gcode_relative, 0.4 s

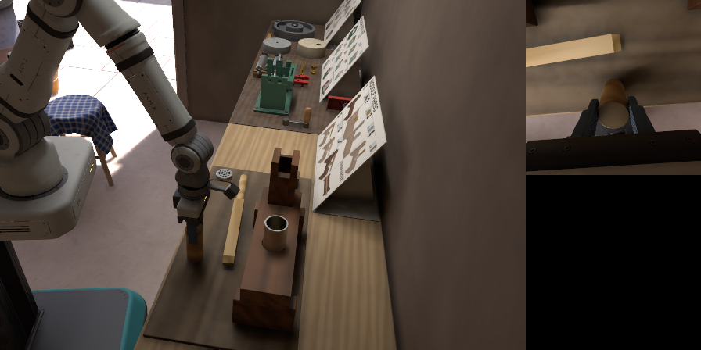R 472 -176 98, 0 0 -100, -24 -97 0, 40. Base. Camera 508 -912 812, 12 80 -59, 99 -10 7

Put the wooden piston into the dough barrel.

G91 G1 X21.6 Y-10.1 Z73.2 A0.0 B0.0 C0.0 S30.2
